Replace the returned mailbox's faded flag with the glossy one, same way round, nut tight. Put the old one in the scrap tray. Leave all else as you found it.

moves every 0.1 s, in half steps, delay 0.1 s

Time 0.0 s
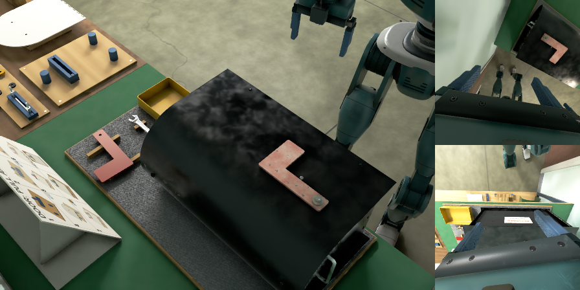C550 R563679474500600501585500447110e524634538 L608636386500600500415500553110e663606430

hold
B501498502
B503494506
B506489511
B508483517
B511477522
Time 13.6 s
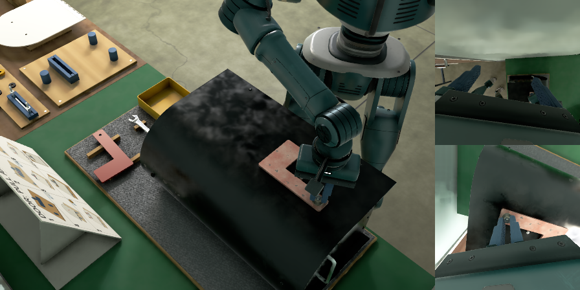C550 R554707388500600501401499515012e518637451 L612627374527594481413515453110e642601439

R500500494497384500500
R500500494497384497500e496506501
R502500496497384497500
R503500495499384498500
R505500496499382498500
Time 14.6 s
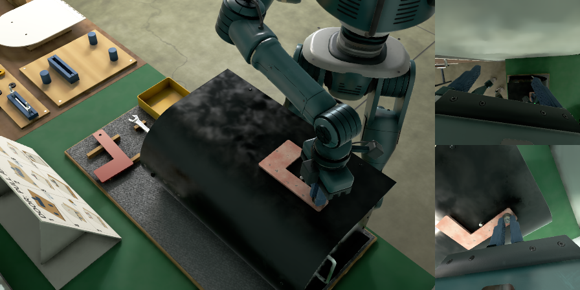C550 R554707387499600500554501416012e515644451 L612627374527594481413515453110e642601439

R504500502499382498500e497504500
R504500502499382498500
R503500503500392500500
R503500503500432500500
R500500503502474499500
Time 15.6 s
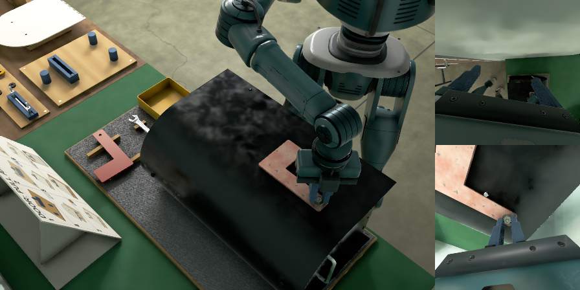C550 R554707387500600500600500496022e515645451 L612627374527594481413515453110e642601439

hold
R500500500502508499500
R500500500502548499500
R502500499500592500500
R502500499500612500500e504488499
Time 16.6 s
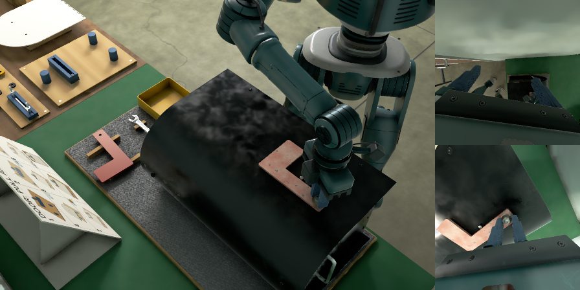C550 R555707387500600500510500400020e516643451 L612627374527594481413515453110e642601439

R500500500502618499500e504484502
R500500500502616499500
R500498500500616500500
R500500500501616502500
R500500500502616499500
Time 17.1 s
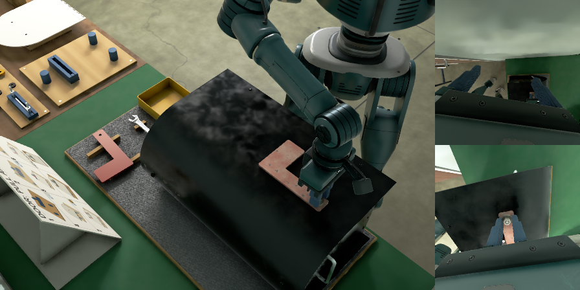C550 R555707387500600500416500446020e517639451 L612627374527594481413515453110e642601439

R500500500500616500500
R500500500500616500500
R501500502502618499500
R503500500502618499500
R502500499501616502500e513482500
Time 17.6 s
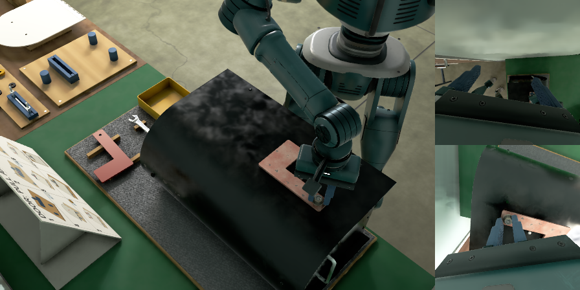C550 R555707387500600500413501550020e518637451 L612627374527594481413515453110e642601439

R500500500501616502500
R500500500502614499500
R500500500502616499500
R500500500500618500500
R500500500500616500500
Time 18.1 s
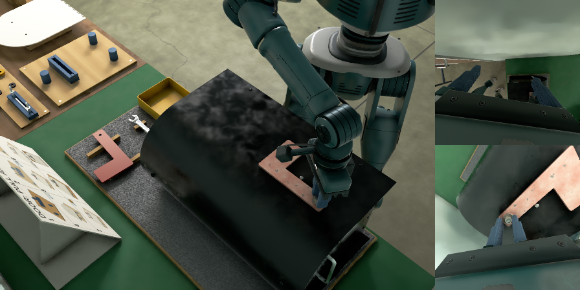C550 R554707386500600500504500600020e520633451 L612627374527594481413515453110e642601439

R501500502502608499480
R500500500502568499500
hold
R499500498500504500500
R499500498500492500500
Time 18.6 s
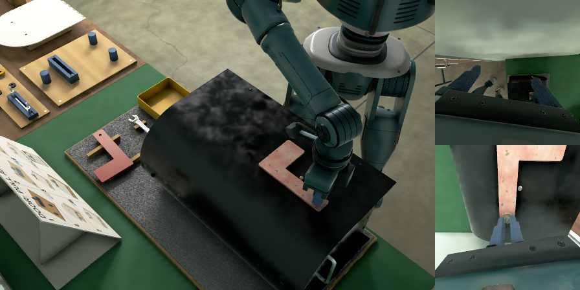C550 R555707387500600500554500584012e521631451 L612627374527594481413515453110e642601439

R499500498498450501500
R499500498498408501500e497506500
R499500498498388501500
R497500497498382501500
R499500496497382500500
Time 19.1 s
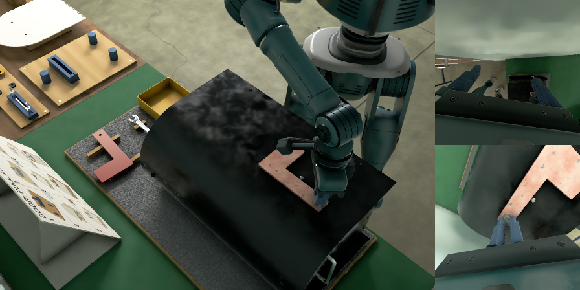C550 R555707387500600501478499598012e520634451 L612627374527594481413515453110e641601439

R498498494497382500500
R498498494497382500500
R499498493497382500500
R499498493497382500500
R501498492496382498500
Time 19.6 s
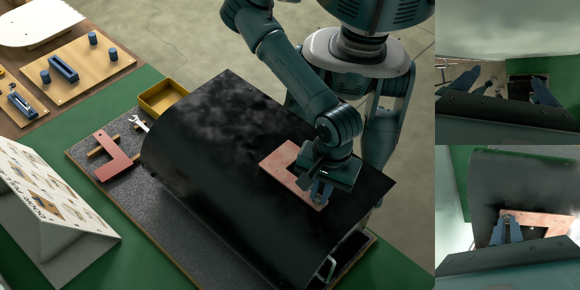C550 R554707388499600501403499526012e518638451 L612627374527594480413515453110e641601439

R501498492496382498500
R501498492496382498500e497506497
R502498490497382497500
R504498492497380497500
R504498492497382497500
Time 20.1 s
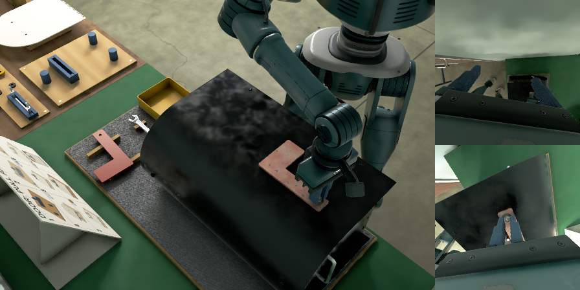C550 R554707388499600501432500427012e517640451 L612627374527594480413515453110e642601439

R504498492497382497500
R505498493497382497500
R505498493497380497500
R506498495499382496500
R505498496497382497500e497504500
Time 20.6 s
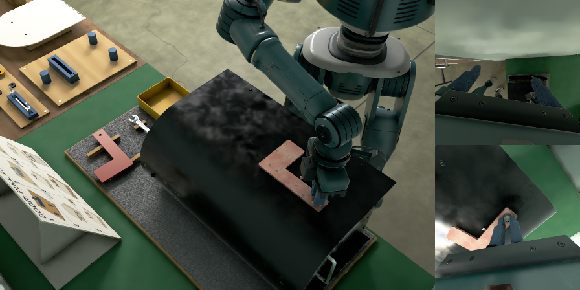C550 R554707387499600501524501403012e516643450 L612627374527594481413515453110e642601439

R505498496497382497500
R504498499499380498500
R504498499499382498500
R503498500499390498500
R503498500499430498500
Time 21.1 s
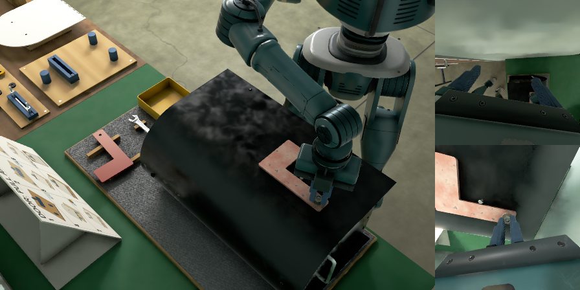C550 R554707387499600500599500485012e515645450 L612627374527594481413515453110e642601439

hold
hold
hold
R500500500500500500510
R500500500500500500508
hold
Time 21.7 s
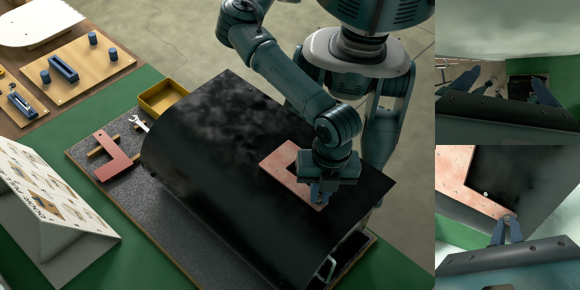C550 R555706386500600500600500496018e515645450 L612627374527594481413515453110e642601439

R500500500
R500500500500526500500
R500500500502572499500
R500500500502604499500e503488500
R500500500500616500500
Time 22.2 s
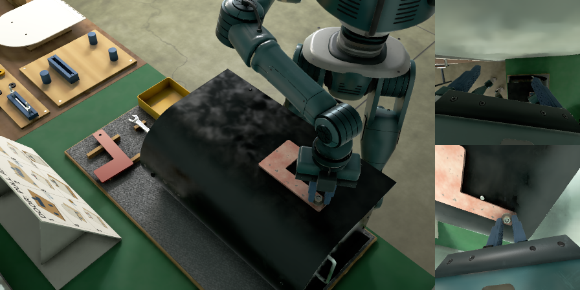C550 R555706387500600500592500462020e516644450 L612627374527594481413515453110e642601439

R500500500501616502500
R500500500502616499500
R500498500500616500500
R500500500500616500500
R501500502502616499500
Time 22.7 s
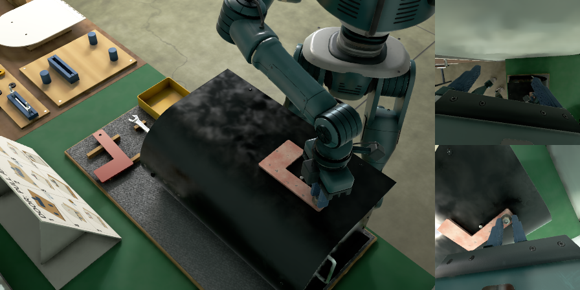C550 R555706386500600500509500400020e516642451 L612627374527594481413515453110e642601439

R500500500502616499500e504484502
R499500498500616500500
R500500500500616500500
R501500502502616499500
R500500500500616500500
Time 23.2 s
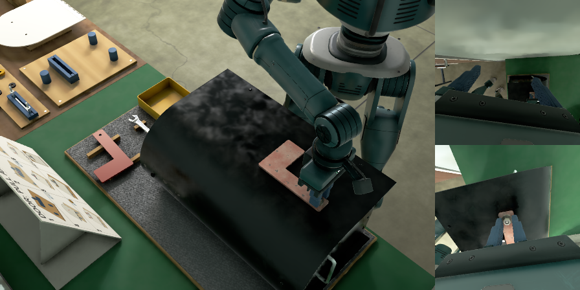C550 R555707387500600500416500446020e517639451 L612627374527594481413515453110e642601439

R500500500501616502500
R500500500503616500500
R500500500502616499500
R502500499500618500500
R500500500500616500500e508482501
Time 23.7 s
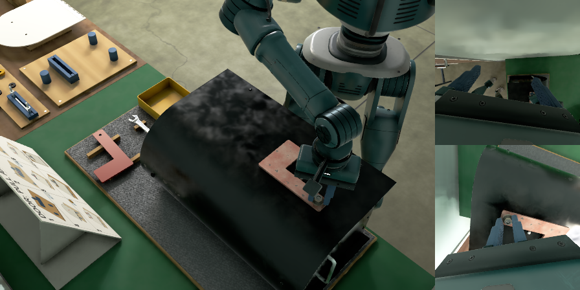C550 R555707387500600500413500550020e518637451 L612627374527594481413515453110e642601439

R501498502500616500500
R500498500502616499500
R500500500502616499500
R500502500503616500500
R503500500503616500500
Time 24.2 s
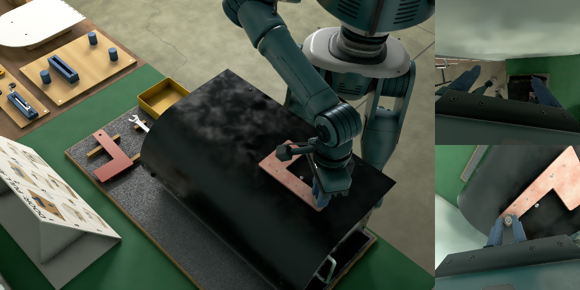C550 R554706387500600500504500600020e521633451 L612627374527594481413515453110e642601439

R502500499500590500480
R500500500500544500500
R498500501500512500500
hold
hold
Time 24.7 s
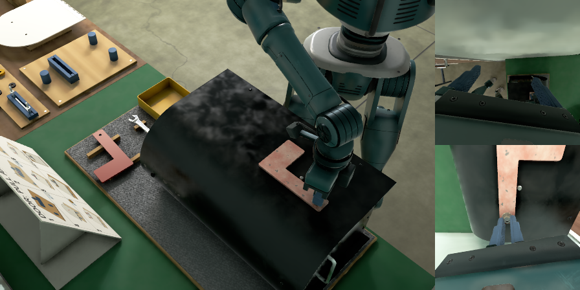C550 R555707387500600500554500584012e522631451 L612627374527594481413515453110e642601439

hold
R499500498500474500500
R499498498500426500500
R499498498498394501500
R497498497497384500500
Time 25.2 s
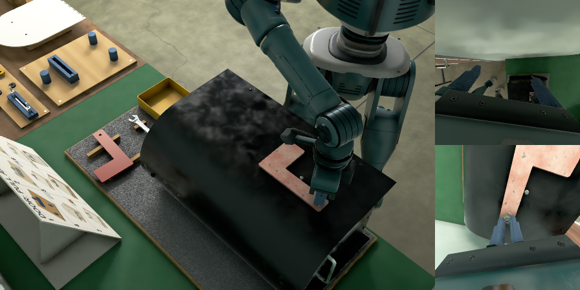C550 R555707387500600501511499599012e520633451 L612627374527594481413515453110e642601439

R497498497497382500500e493506501
R496498495497382500500
R498498494497382500500
R496498493497382500500
R498498491496382498500
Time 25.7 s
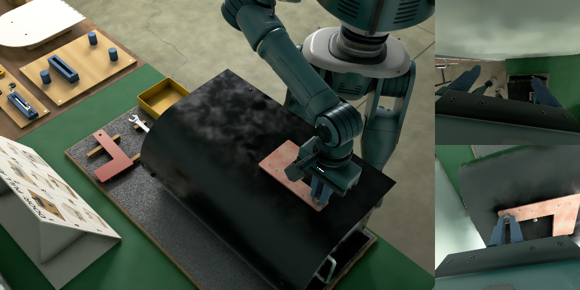C550 R555706388500600502417499556012e519636451 L612627374527594480413515453110e642601439

R498498491496382498500
R499498490496382498500
R499498490496382498500
R502498490495382497500
R502498490495382497500
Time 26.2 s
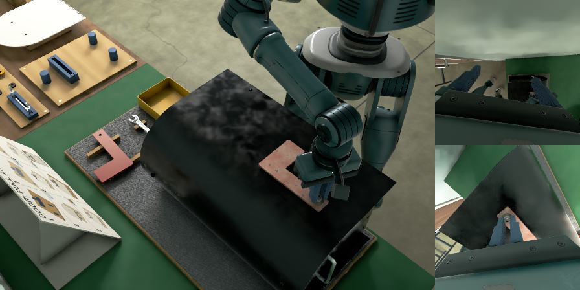C550 R554706388499600502412500452012e517640451 L612627374527594480413515453110e642601439

R504498492496382498500e497504500
R505498490497382497500e500504500
R506498492497382497500
R505498493497382497500
R506498495497380497500
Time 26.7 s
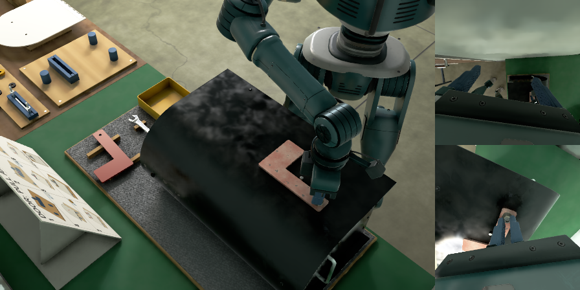C550 R554706387499600501502501400012e516642450 L612627374527594481413515453110e642601439

R506498495497382497500
R506498498497382497500
R506498498497382497500
R504498499499382498500
R504498499499380498500
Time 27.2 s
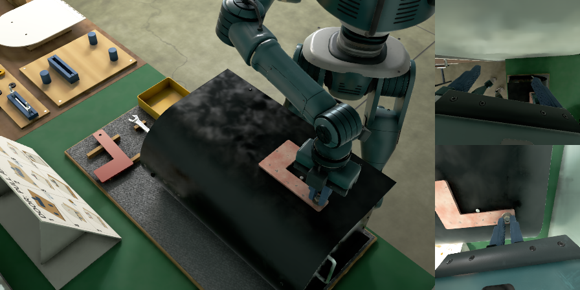C550 R554706386499600500590501456012e516645450 L612627374527594481413515453110e642601439

R503498500499408498500
R501498502500456500500
hold
hold
R501498502500500500510
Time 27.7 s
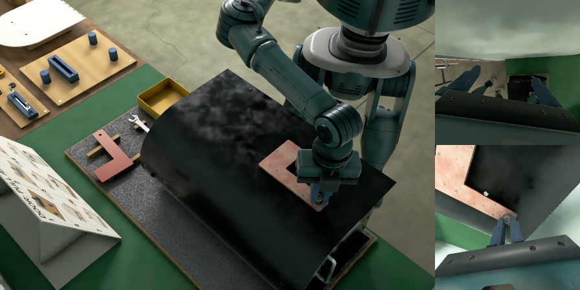C550 R555706386500600500600500496012e515646450 L612627374527594481413515453110e642601439

R501498502502500499508
hold
R500502500500500500500
R500502500500508500500
R499500498500548500500e501490502
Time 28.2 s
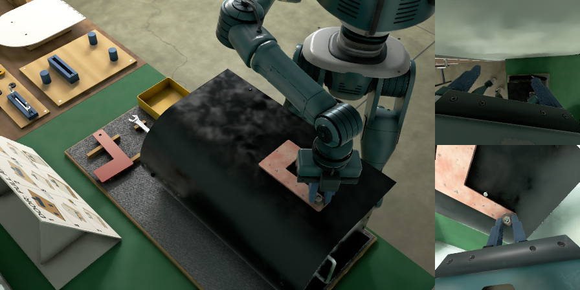C550 R555706387500600500600500494020e515646450 L612627374527594481413515453110e642601439

R499500498500592500500
R500500500500612500500
R500500500502616499500
R500500500502616499500
R502500499500618500500
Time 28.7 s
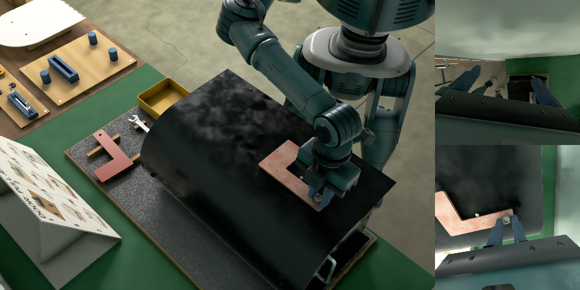C550 R555706386500600500550500414020e516644450 L612627374527594481413515453110e642601439

R502500499501616502500
R500498500502616499500e506486498
R502498499500616500500
R502500499500618500500
R502500499500618500500
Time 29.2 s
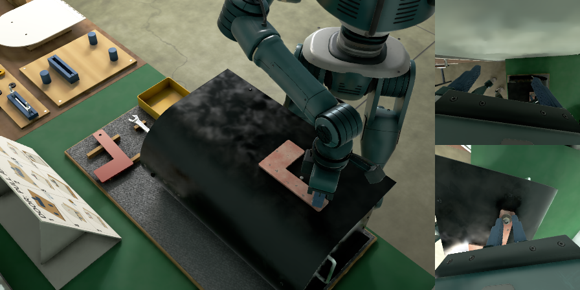C550 R555706386500600500447500415020e517641450 L612627374527594481413515453110e642601439

R500500500500616500500
R500500500500616500500
R501500502502616499500
R500500500500616500500e506484500
R500500500500616500500
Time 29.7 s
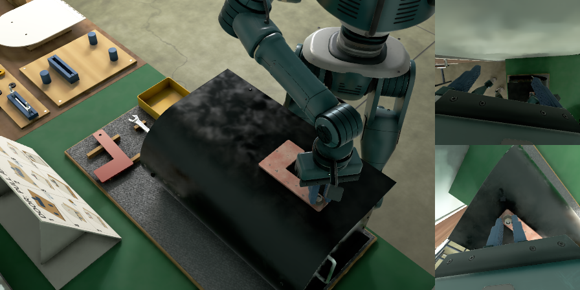C550 R555706386500600500400500508020e518638451 L612627374527594481413515453110e642601439

R501500502500616500500
R500500500502616499500
R500500500502616499500
R502500499502616499500
R503500500501616502500e513482502
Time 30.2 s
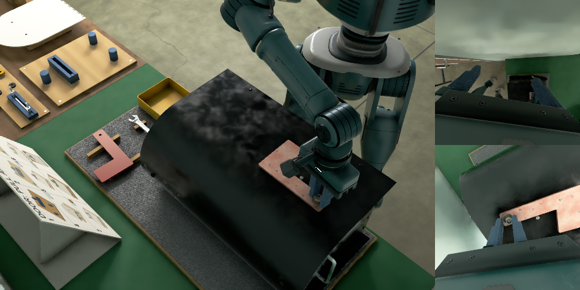C550 R555706386500600500461500592020e519635451 L612627374527594481413515453110e642601439

R500498500501618502500
R502498499500616500500
R502500499502608499480
R500500500502568499500
hold
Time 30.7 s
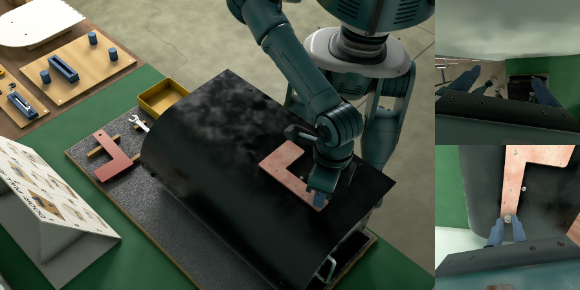C550 R555706387500600500552500585013e522632451 L612627374527594481413515453110e642601439

hold
R497500497498492501500
R497500497498454501500
R497500497498414501500
R497500497497394500500
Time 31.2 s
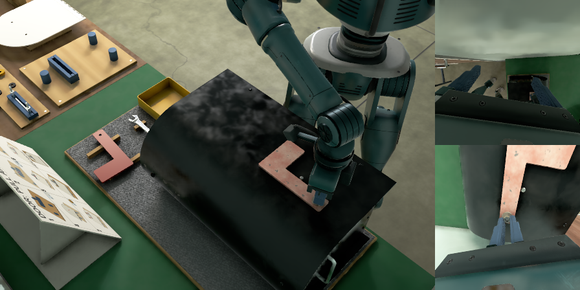C550 R555706387500600501524500597012e521633451 L612627374527594481413515453110e642601439

R496500495497390500500
R495500494497388500500
R496500493497388500500
R495500491497388500500e494506502
R497500490496388498500
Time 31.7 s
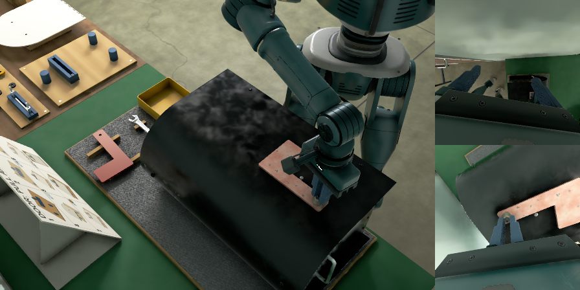C550 R555706388500600501430499572012e519636451 L612627374527594480413515453110e642601439

R497500490496388498500
R499500490496388498500
R501500489496388498500
R500500487495388497500
R502500487495388497500
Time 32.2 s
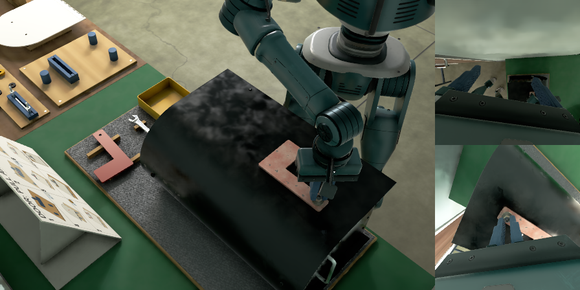C550 R554706388499600502402499478012e517639451 L612627375527594480413515453110e642601439

R502500487495388497500
R504500489496388495500
R505500488497388497500
R507500489497388497500
R508500491496388495500e499504498
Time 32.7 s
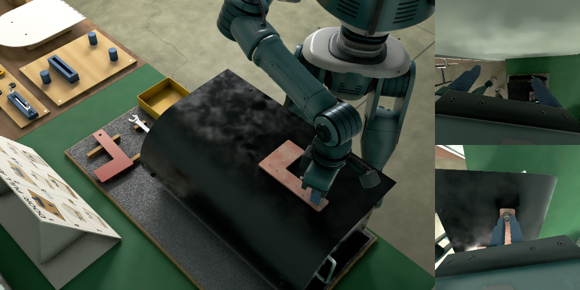C550 R554706387499600501468501405012e517642450 L611627374527594480413515453110e642601439

R506500492496388495500
R508500494497388497500
R508500494497386497500
R507500496497388497500
R507500496497388497500
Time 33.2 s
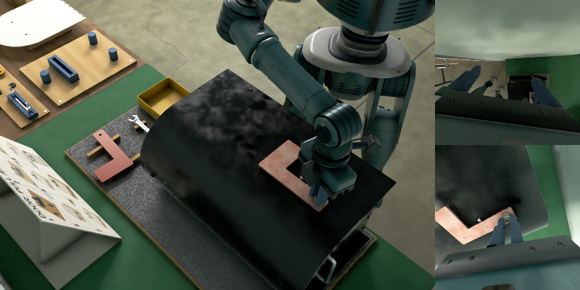C550 R554706386499600500564501423012e516643450 L612627374527594481413515453110e642601439

R506498498499394498500
R504496499499432498500
R503496500
R503496500
R503498500502498499500
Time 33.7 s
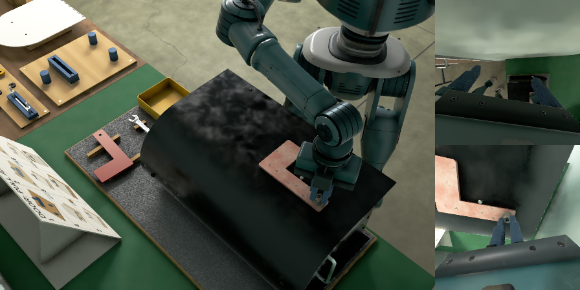C550 R554705386500600500593500463012e515644450 L612627374527594481413515453110e642601439

hold
hold
R509486508
R523472517
R543476532
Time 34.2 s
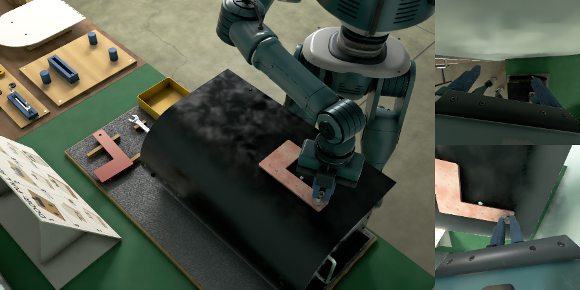C550 R556703387500600500593500463012e516644450 L612627374527594481413515453110e642601439

R558494540
R551522535e507494499
R535544526500500500500e506510495
R518546511e502520496
R505536503500500500510
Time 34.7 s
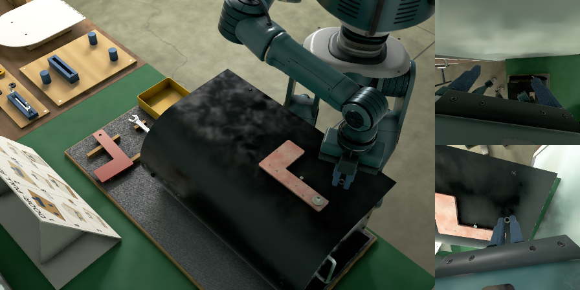C550 R568707396500600500593500464012e517642450 L612627374527594481413515453110e642601439

R500520500500500500508
R500506500
hold
hold
hold
R496474498500502500512
